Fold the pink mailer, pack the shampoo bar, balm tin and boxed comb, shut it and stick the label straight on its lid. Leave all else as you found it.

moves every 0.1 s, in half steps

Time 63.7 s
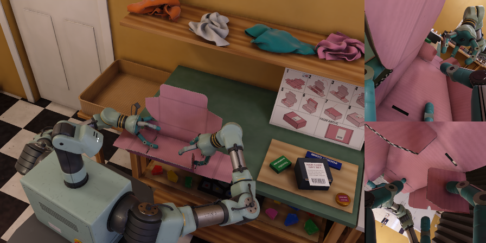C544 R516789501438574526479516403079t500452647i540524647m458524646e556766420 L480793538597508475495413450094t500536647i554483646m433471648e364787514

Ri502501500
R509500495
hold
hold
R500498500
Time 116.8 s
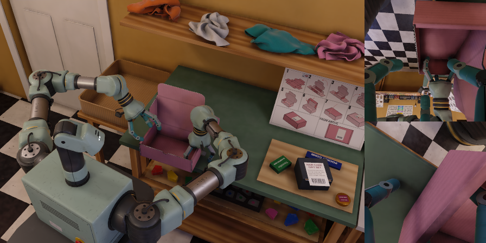C544 R522804513496600501407496538090t500447647i546527647m454527646e548737445 L472771515556580477492532594081t500549647i542476646m458476647e368725532

R499376494502498500500t500503500i496498500m504498500 L482504462485450530500
R510370490503492505500t500496500i499499500m501499500 L502508486482438535500
R527380484506484509500t500501500i488493499m511493499 L514512500479430539500
R554404473513470519500t500503500i499499500m501499500 L519512505479428541500e583430492
R575426465520456526500t500510499i490495499m510494499 L521510506478426543500
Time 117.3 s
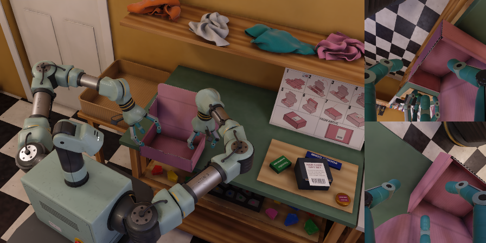C544 R525781511493600503406492532079t500447647i539522647m460523646e551724440 L470773512544589487451536579081t500549647i542476646m458476647e377713531

R583448466527444531500t500503500i505503500m496502500 L525512508481426541500
R577462477531440530500i504502500 L530516513483424540500
R559478498536438527500 L541524521489424539500
R544486518539438523500 L549532531495422538500
R531494530541438521500t500499500 L557540534500422535500
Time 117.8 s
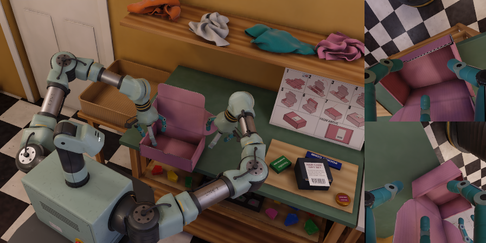C544 R540772508466593517406469483080t500452647i542524647m458524646e559732429 L477778516519598494407520530081t500549647i542476646m458476647e399701527

R529494534543438520500 L557546536502426533500
R526496535543438520500 L548560529503438527500
R524494535541442519500 L535576522502454521500
R514496525530460513500 L518596511502474511500e558576504
L507606507501488504500
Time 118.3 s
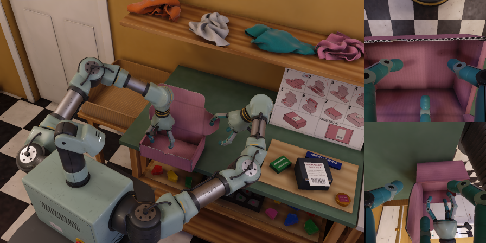C544 R546771516444580523428468438081t500451647i542524647m458524646e554738437 L487792522501600499401501489081t500549647i542476646m458476647e421705522

L498590500
R496498497502498500500 L498564498
L498544498
L498534498
L498522498
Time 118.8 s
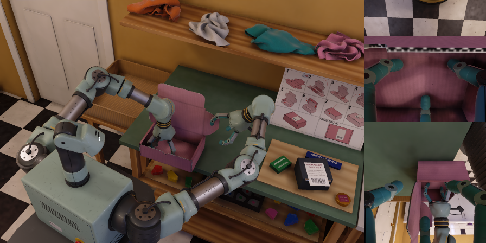C544 R546771516443579524431469435081t500451647i542524647m458524646e553738438 L487806523501600500401501487081t500549647i542476646m458476646e423715524

hold
Lt500499500i500500501
R498498502 Lm500499501
hold
hold
